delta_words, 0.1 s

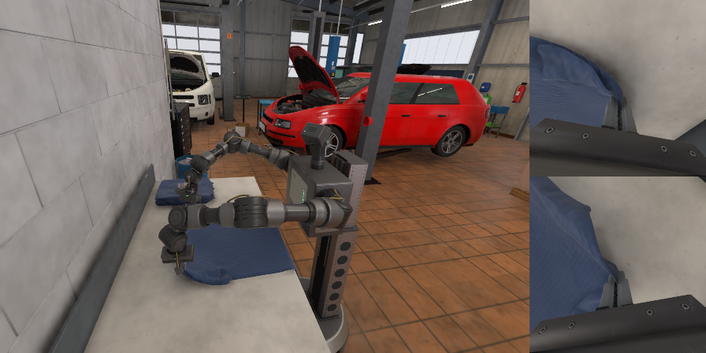R -380 738 1125, -13 94 -32, -92 1 39, 3. L -295 737 752, -4 94 33, -99 0 -13, 3. Base. Camera 805, 2 40 91, 100 -4 0

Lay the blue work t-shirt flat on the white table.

R right 1 up 1 tipaway 0 close 3 L right 1 up 1 tipaway 0 open 3 B527500500
